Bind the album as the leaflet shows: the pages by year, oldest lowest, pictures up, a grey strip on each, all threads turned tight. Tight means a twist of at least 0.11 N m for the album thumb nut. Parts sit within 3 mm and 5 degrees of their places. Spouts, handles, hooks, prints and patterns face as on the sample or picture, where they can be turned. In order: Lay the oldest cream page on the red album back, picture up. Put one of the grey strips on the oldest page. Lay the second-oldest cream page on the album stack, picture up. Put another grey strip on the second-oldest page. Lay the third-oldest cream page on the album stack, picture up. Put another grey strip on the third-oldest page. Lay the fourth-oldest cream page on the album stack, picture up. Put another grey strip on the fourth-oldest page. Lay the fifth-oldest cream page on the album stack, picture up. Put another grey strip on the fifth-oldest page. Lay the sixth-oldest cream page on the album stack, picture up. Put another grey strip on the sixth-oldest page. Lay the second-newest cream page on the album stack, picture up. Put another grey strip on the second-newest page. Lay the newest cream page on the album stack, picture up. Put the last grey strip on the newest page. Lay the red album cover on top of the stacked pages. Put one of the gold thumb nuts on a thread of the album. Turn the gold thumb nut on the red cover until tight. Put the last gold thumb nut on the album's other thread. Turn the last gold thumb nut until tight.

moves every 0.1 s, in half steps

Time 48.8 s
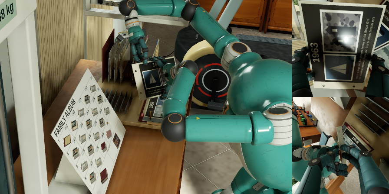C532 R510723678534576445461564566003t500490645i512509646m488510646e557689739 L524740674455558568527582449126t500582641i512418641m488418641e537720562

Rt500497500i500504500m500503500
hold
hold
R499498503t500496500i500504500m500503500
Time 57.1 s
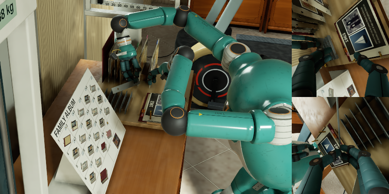C532 R503744677532587461438550561000t500493645i512507646m488507646e550694734 L523738653464582543564556447053t500542646i512472647m488471647e537712557

R554488484487526482500e543492531 L465494500513520518500t500488500m500504500
R546488486488522483500e537490525 L463494501512520521500t500488500
R539492489491520484500e534494522 L461496502512520521500t500498499i500504499m500503499
R530494493493514490500 L463496501513520518500t500494498i500507498m500506498
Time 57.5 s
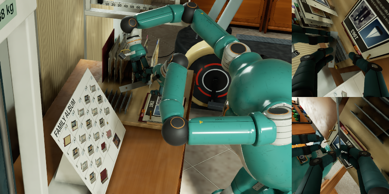C532 R513742674534579449456562566000t500493645i512507646m488507646e558692740 L515737654460572556546569444038t500530646i512475647m488475647e537716549

R518496496495508494500 L465496500512518517500t500497499i500502499m500502499
R508498499 L475496502508512512500t500491498i500504499m500504499
R502500499499502498500 L483498501504508509500t500487497i500506498m500507498
Lt500500501i500496501m500497501
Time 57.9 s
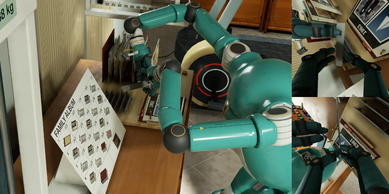C532 R516741673534577445461564566000t500493645i512507646m488507646e560692742 L509736654460565565533576444024t500522643i512481645m488480645e538719545

hold
Li500494502
hold
hold
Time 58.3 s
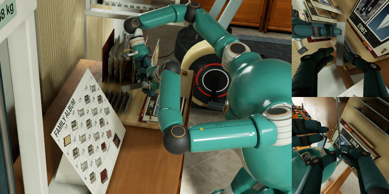C532 R516741673534576445461564566000t500493645i512507646m488507646e560692742 L509736654459565565533576444033t500525645i512475647m488476647e538720545

Rt500520489i500483491 L493504510497502497500m500499500
L488512518492502493500
L487518525490502491500
L485522526490502493500
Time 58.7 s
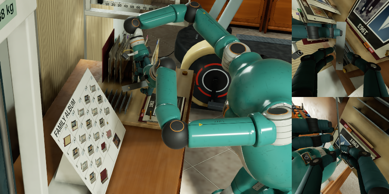C532 R516741673534577445461564566000t500493645i512507646m488507646e560692742 L507738657463569562535572440033t500526645i512475647m488475647e538718550

L486520522
L491516515
L497510508
hold
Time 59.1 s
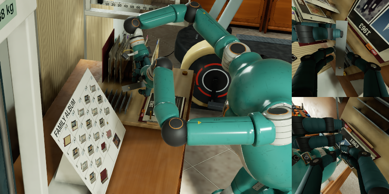C532 R516741673534577445461564566000t500493645i512507646m488507646e560692742 L505742661464571561536570439033t500526645i512475647m488475647e537719554

hold
Lt500496500i500504500m500504500
Lt500495500i500505500m500505500
Li500505500m500505500
Lt500495500i500505500m500505500
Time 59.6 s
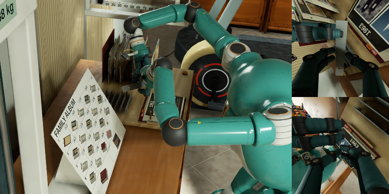C532 R516741673534576445461564566000t500493645i512507646m488507646e560692742 L505742661464571561536570439025t500521645i512479647m488479647e537719554

Lt500498500i500502500m500502500
Lt500497499i500503499m500502499
Lt500495498i500504498m500503498
Lm500503499
Li500504499m500504500
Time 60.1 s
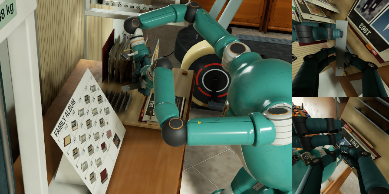C532 R516741673534576445461564566000t500493645i512507646m488507646e560692742 L505742661464571561536571439021t500519645i512481646m488481646e537719554

hold
Lm500504499
Rt500515492i500487494m500487494 Lt500495499
Rt500505498i500496498m500495498
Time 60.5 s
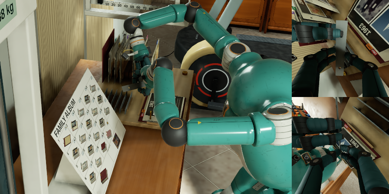C532 R516741673534576445461564566000t500493645i512507646m488507646e560692742 L505742661464571561536571439021t500519645i512481646m488482647e537719554

Rt500499500i500501500m500501500
Rt500498500i500502500m500502500
Rt500497500i500503500m500503500
Rt500496500i500504500m500504500
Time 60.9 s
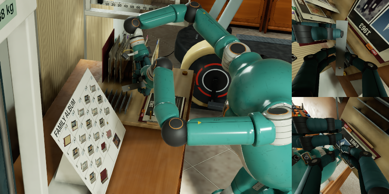C532 R516741673534576445461564566003t500490645i512510646m488510646e560692742 L505742661464571561536571439021t500519645i512481646m488482646e537719554

Rt500495500i500504500m500504500
hold
Ri500502500m500502500
hold
R501498502
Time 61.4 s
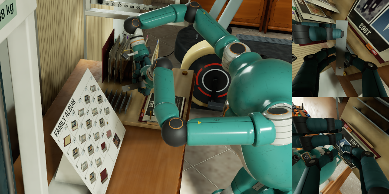C532 R516741673534576445461564566011t500485645i512513646m488513646e560692742 L505742661464571561536571439021t500519645i512481646m488482646e537719554

R494486511
R485472524501498502500 L500500500499500498500
R473462538506490508500 L505500496495504498500
R464458547508480514500 L512500492490508498500
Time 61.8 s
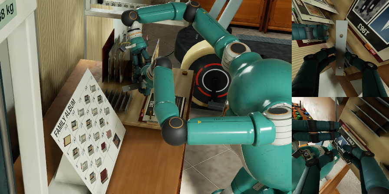C532 R511735679534579449455561565011t500485645i512513646m488514646e560691741 L506742660466573560535569436021t500519645i512481646m488482646e537718554

R462454552513474518500 L518500487486512498500
R460454553513472520500t500502500i500498500m500498500 L524502485480518496500
R459454556514470522500t500505498i500497499m500496499 L529502482476522495500
R459458556514470522500t500502500i500498500m500498500 L533502481473522494500
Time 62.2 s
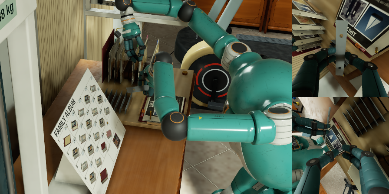C532 R503725692530588464434547558007t500488644i512512646m488511646e554689737 L512742656476582552528557422021t500519645i512481646m488482646e537714555

R461464559514470522500t500506498i500496499m500496499 L534502478473522494500
R462474561516472521500t500498501i500501501m500501501 L532504479473522494500
R462486563516472521500t500505498i500496498m500495498 L530506480473524494500
R462494567516470521500t500497502i500501501m500501501e493490490 L530508478473524494500
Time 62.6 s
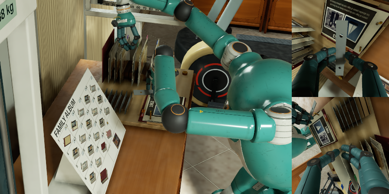C532 R495720704523595478418531548004t500490644i512510646m488510646e550687733 L518743652486591539517541411021t500519645i512481646m488482646e537709558

R463502569515470519500t500498501e497492493 L525510478473522494500
R464504571515470519500m500503501e498496496 L523512479473522494500
R464504571516470521500e503498501 L522514477473522494500
R465506568514470522500e504500505 L520516476473522494500
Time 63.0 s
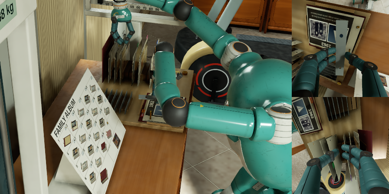C532 R486721722511599494405512528007t500488645i512511647m488511646e550686732 L524746646496598520500520402021t500519645i512481646m488482646e537705562

R470514560513474518500e508504507 L520518476473522494500
R476524548511480515500e509506511 L519520478475520494500
R486530528506488508500 L514524483480516496500
R494530511 L511528486486512498500
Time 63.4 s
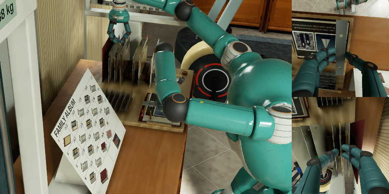C532 R482725730503600501401503516007t500488645i512511647m488512646e551687734 L528750642501600505488505401021t500519645i512481646m488482646e537704566

R498520501501500502500 L505530491491506500500
R500506500501500502500 L501524497
hold
L500504500
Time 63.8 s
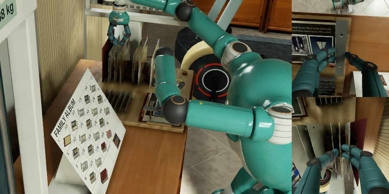C532 R482728731502600501401502515007t500488645i512511647m488512646e552688735 L528755640502600501485501401021t500519645i512481646m488482646e537706566

R499500498
hold
L500500500
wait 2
R500510500 L502506499500502500500
R500520500 L502510499498504501500
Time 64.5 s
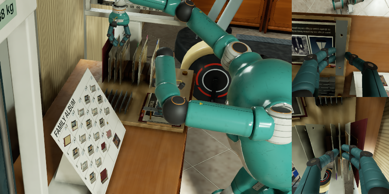C532 R482728731502600501401502515007t500488645i512511647m488512646e552689735 L529755640502600501485501401021t500519645i512481646m488482646e537707566

R501526502 L502510499
R501526502 L501506502
R500522500 L501508502
R498518501 L500508500
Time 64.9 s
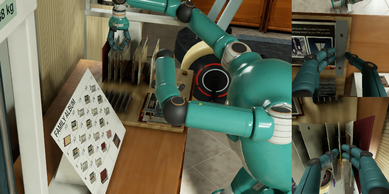C532 R482734731502600501401502515007t500488645i512511647m488512646e553690736 L529757640501600500484500401021t500519645i512481646m488482646e537708567

L500510500e499498498
Rt500504500i500496500m500496500 L500510500
Ri500495500 L500510500
R500506500t500504500i500495500m500496500 L498508501
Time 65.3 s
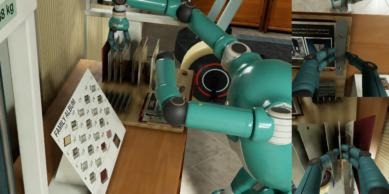C532 R482734731502600501401502515002t500490646i512508647m488509647e553691736 L529760640501600500484500401021t500519645i512481646m488482646e537708566

Rt500501500i500499500m500501500
Rt500509496i500494497m500495498
Rt500517491i500487493m500488494
Rt500522487i500482491m500483492
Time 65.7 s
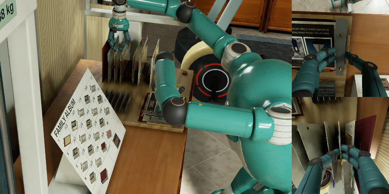C532 R482735731502600501401502515000t500492645i512507646m488508646e553691736 L529760640501600500484500401021t500519645i512481646m488482646e537708566

L500500500
hold
Rt500520489 L500502500
L500510500
R500500500 L500518500500498500500
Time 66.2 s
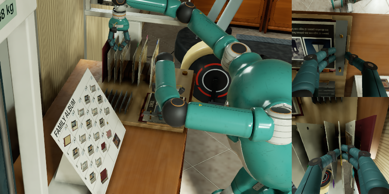C532 R482735731502600501401502515000t500492644i512507646m488507646e553691736 L529762640501600500484500401021t500519645i512481646m488482646e537709566

R500484500 L500518500
R500464500 L500516500
R501444497
R500438489 Lt500496498i500503499m500503499
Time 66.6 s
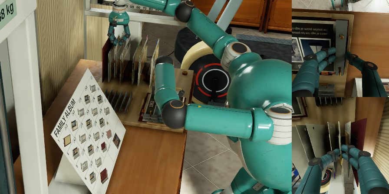C532 R482726730502600501401502515000t500492644i512507646m488508646e552689735 L529764640501600500485500401021t500519645i512481646m488482646e537711566

R495452459e483478477 Lt500499500i500501500m500501500
R489470426e477482473 Lt500501500i500499500m500499500
R486486405e474492472 L500498500t500502500i500498500m500498500
R487494396e468496468 L500494500t500500499i500499500m500499500
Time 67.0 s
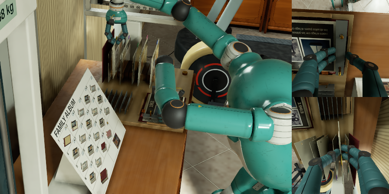C532 R479720714502600501401502515000t500492644i512507646m488508646e547686729 L529764640501600500485500401024t500521645i512480647m488480647e537710566

R486498395e466496463 L500480500t500501500i500499500m500499500
R486500395499500498500e468492457 L500460500t500506500i500494500m500494500
R486500395 L501444502503498501500t500515500i500485500m500485500
R486498395 L502434504505496502500t500522500i500478500m500478500
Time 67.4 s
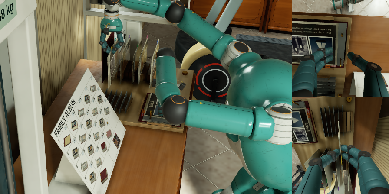C532 R476720691503600501401502515000t500492644i512507646m488508646e540684720 L529754641501600502486502401042t500530645i512471647m488471647e537706566

R488500394 L505446511512492501500t500526500i500474500m500474500
R490500399497502499500 L507460516519486503500t500527500i500473500m500473500
R507500431494512492500 L507470521521484504500t500527500i500472500m500475500
R526502464489520485500 L507474521521484504500t500525499i500476499m500473498
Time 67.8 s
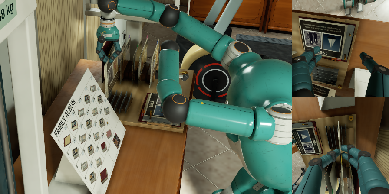C532 R475720673506600498402507521000t500492644i512507646m488508646e533685709 L530745645497599515495515401109t500564646i512437648m488439648e537703564

R537504494487526482500 L508476523521484504500t500524494i500473492m500472492
R541504508487528480500 L506476524522482505500t500523489i500477488m500475488
R542504510487528480500 L505478522522482505500
R542504510487528480500e520502535 L505478522522484505500t500508494
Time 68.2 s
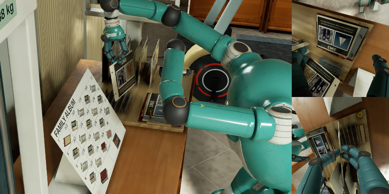C532 R485721673519597486411523539000t500492644i512507646m488508646e535687715 L531740650491595530507531405126t500589636i512412637m488411637e537703560

R542504510487528480500 L505480522521484504500t500504497m500497498
R542502512487528480500 L503482523521484504500
R542504512487528480500 L501484522522484505500i500499500e500504489
R542504510487528480500 L500486520522484505500e500502485
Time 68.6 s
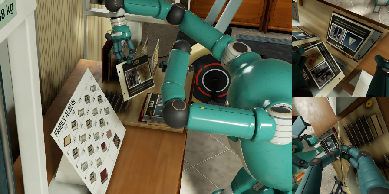C532 R493722675527593473423537552000t500492644i512507646m488508646e541688723 L532737654484589542516544412126t500592634i512410636m488409636e537704558

R543504509486528478500 L498488521522484505500
R543504509486528478500 L497490523522484505500
R542506512487526480500 L497492523523484503500
R542504510487526482500 L496492521523484503500
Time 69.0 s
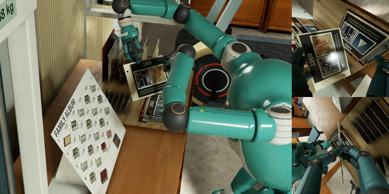C532 R502723677533584458443554562000t500492644i512507646m488508646e549690732 L531734660475580554524559423126t500592634i512409636m488409636e537707557

R536504508488524483500 L496492521522484505500
R532504508491520484500 L495494522520484506500
R522502505492514488500 L495496522520484504500
R512500503495508494500 L494494520520484504500
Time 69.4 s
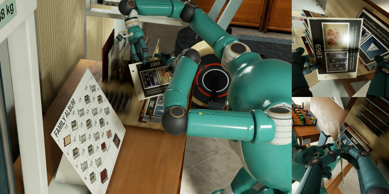C532 R509723678534577447459563565000t500492644i512507646m488508646e556691739 L530733665465570562530571437126t500592634i512409636m488409636e537711557

R505502502498504496500 L496496515517488503500
R503502501 L498498510512492501500
hold
Rm500483491 L501500502501500502500
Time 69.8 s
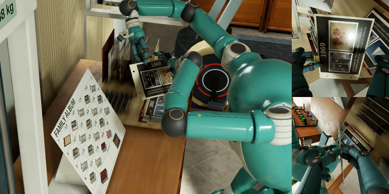C532 R510724678534576445461564566000t500492644i512507646m488508646e557691739 L529732667460564566533577445126t500592634i512409636m488409636e537714558

L500500500
hold
hold
L493510508496500502500
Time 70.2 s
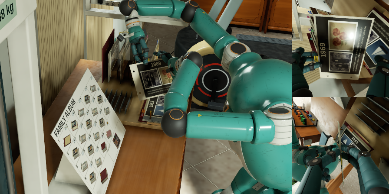C532 R510724678534577445461564566000t500492644i512507646m488508646e557691739 L529732667460564566532577445126t500592634i512409636m488409636e537714558

L487522515495498504500
L485526520495498504500
L484526523497500503500
L486522517
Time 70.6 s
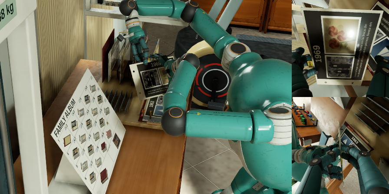C532 R510724678534577445461564566000t500492644i512507646m488508646e557691739 L525738671457565563530576443126t500592634i512409636m488409636e537715562

L492514512
L494506507
hold
L500502500
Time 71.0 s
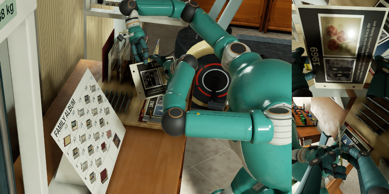C532 R510724678534577445461564566000t500492644i512507646m488508646e557691739 L524739673457564563530576443126t500592634i512409636m488409636e537716564

Lt500497503i500505503m500504503
Lt500489508i500512508m500512508
Lt500488508i500512508m500512508
Lt500497501i500500501m500501500
